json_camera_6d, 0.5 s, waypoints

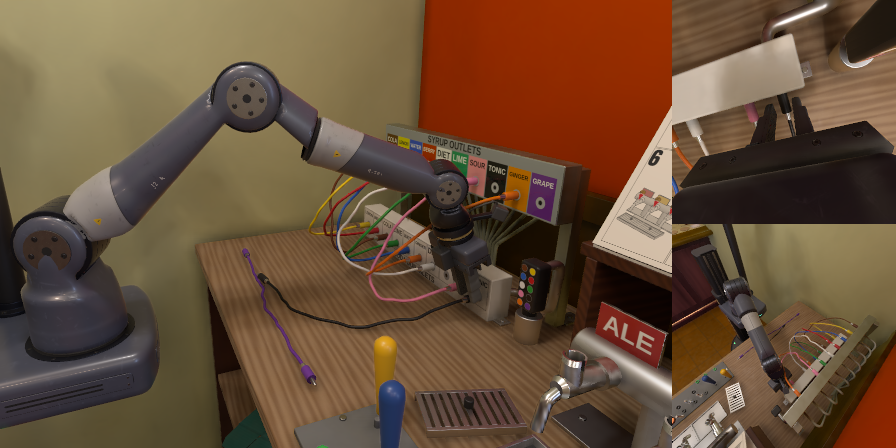R 245 124 882, 31 85 43, 39 30 -87, 25. Base. Camera 1335, 0 -95 -32
{"arm": {"position": [0.245, 0.124, 0.882], "rotation": [0.865, -0.440, 0.243, 0.395, 0.295, -0.870], "gripper": 0.025}, "base": [0.000, 0.000, 0.000]}

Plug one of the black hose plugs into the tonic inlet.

{"arm": {"position": [0.167, 0.096, 0.838], "rotation": [0.867, -0.439, 0.235, 0.387, 0.296, -0.873], "gripper": 0.025}, "base": [0.000, 0.000, 0.000]}
